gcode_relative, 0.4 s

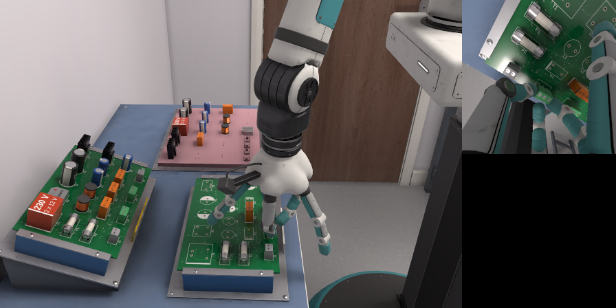R 415 286 52, 2 -4 -100, -30 -95 3, 17, tips 0 -18 146, 100 -33 140, 10 15 146, -7 10 143, -88 -29 145. Base. Camera 455 846 516, 5 -86 -51, -100 -5 -1

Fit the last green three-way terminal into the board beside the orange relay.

G91 G1 X0.3 Y-0.2 Z-2.3 A-1.0 B-4.3 C-2.2 S1.8
